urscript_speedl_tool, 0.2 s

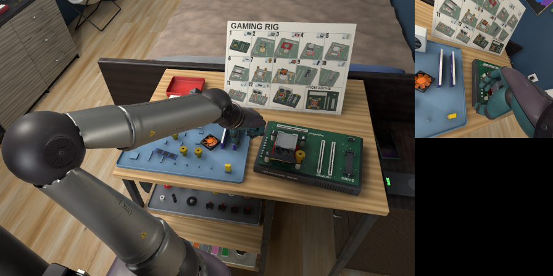R 51 643 585, 0 100 0, 72 0 69, 35, tips 15 22 124, 24 72 125, 6 72 125, -10 40 66, -21 39 60. Base. Camera 774, -6 73 68, 100 8 0

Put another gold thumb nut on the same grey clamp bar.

speedl(in_tool([0.203, -0.080, 0.053, -0.01, 0.02, -1.11]), a=5)
rq_move(161)
set_thumb([0.000, 0.000, 0.000])
set_index([0.000, 0.000, 0.000])
set_middle([0.000, 0.000, 0.000])
set_ring([0.000, 0.000, 0.000])
set_little([0.000, 0.000, 0.000])
set_base([0.000, 0.000, 0.00])
